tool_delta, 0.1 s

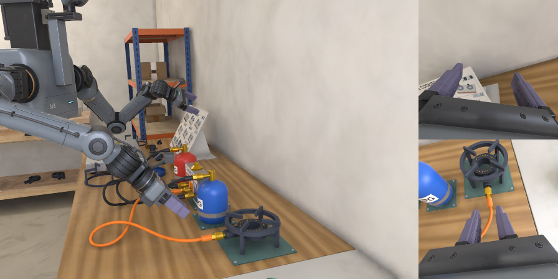R -87 385 875, 66 73 20, 30 -1 -95, 30. L -80 201 1740, 78 43 46, 13 60 -79, 94. Base. Camera 1344, -1 21 98, 100 3 0

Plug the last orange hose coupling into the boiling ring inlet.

R499500462500500500500 L500500500500500500500 B500500500
